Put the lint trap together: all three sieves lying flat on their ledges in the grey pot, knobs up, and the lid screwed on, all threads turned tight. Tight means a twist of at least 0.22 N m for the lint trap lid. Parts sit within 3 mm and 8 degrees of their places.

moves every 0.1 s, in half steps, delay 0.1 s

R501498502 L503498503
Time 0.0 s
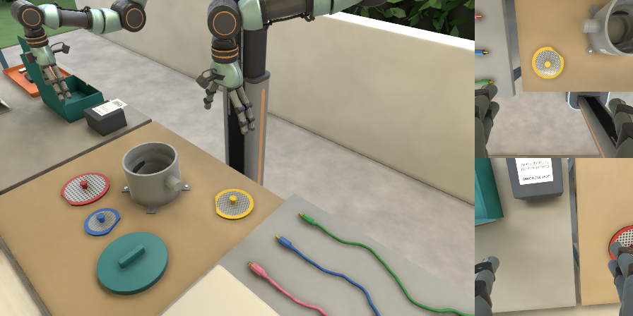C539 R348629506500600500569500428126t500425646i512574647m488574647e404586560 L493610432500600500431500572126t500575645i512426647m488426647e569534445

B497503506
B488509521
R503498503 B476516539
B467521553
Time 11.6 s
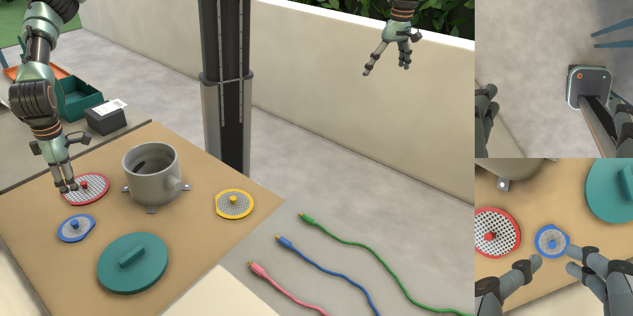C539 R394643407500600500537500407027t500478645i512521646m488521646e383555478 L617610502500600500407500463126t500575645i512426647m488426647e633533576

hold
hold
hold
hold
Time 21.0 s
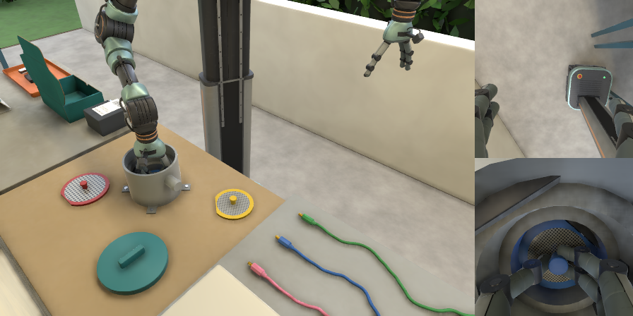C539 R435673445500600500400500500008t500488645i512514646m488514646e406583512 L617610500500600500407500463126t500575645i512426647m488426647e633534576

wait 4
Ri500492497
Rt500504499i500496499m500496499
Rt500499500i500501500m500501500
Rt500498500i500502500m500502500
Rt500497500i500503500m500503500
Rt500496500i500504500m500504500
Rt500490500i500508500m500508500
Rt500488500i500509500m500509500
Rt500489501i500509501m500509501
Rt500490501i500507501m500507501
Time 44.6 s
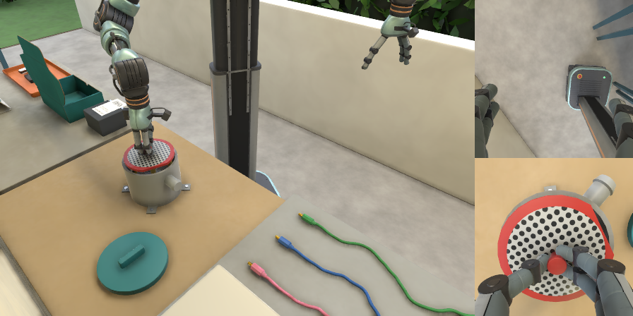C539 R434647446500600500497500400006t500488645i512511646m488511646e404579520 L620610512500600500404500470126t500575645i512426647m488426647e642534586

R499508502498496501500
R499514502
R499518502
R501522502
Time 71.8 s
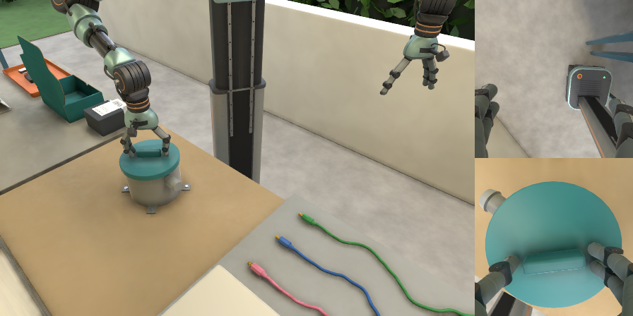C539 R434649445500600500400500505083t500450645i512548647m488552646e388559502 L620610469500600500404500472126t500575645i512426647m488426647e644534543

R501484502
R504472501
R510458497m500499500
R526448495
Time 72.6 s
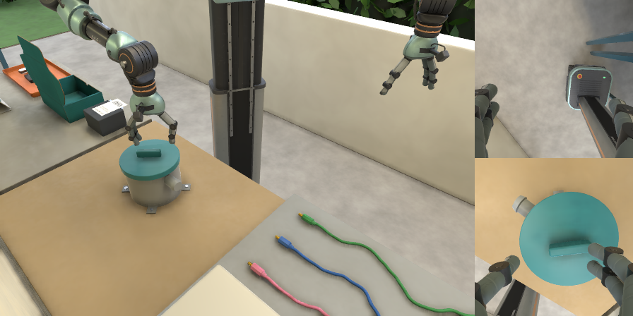C539 R444634443500600500400500505080t500451645i512548647m488548647e388561497 L620610469500600500404500472126t500575645i512426647m488426647e644534543

R559454490
R545464492
R531474493
R515486496
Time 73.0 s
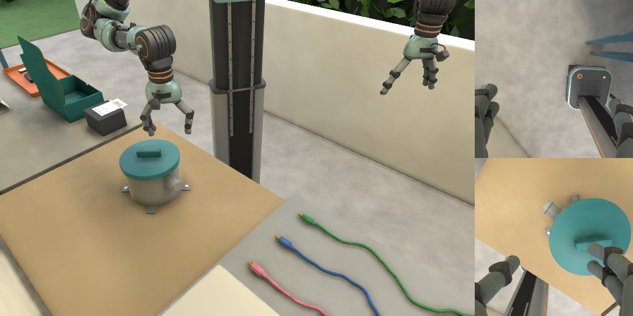C539 R455625441500600500400500504080t500451645i512548647m488548647e407580502 L621610469500600500404500472126t500575645i512426647m488426647e644534543

hold
hold
hold
hold
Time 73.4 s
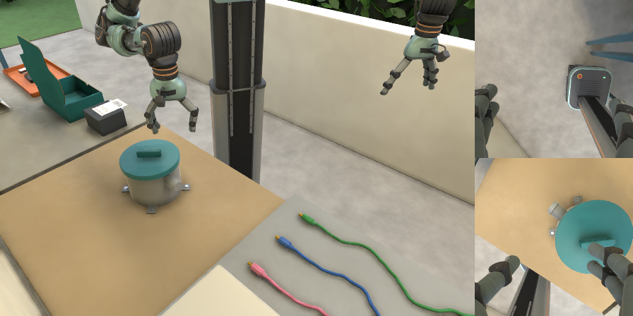C539 R456624440500600500400500504080t500451645i512548647m488548647e409581502 L620610469500600500404500472126t500575645i512426647m488426647e644534543

hold
hold
hold
hold
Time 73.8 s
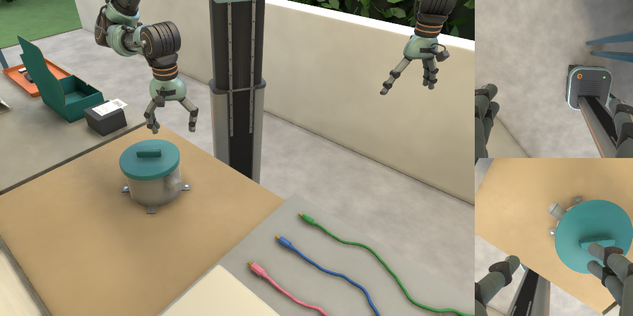C539 R456624440500600500400500504080t500451645i512548647m488548647e409581502 L620610469500600500404500472126t500575645i512426647m488426647e644534543

R499498502
hold
hold
hold
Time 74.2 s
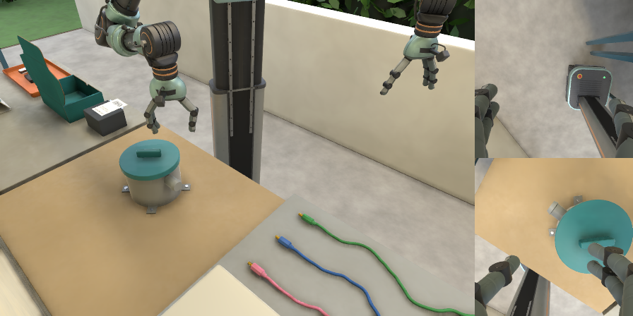C539 R456624440500600500400500504080t500451645i512548647m488548647e409581503 L620610469500600500404500472126t500575645i512426647m488426647e644534543

done
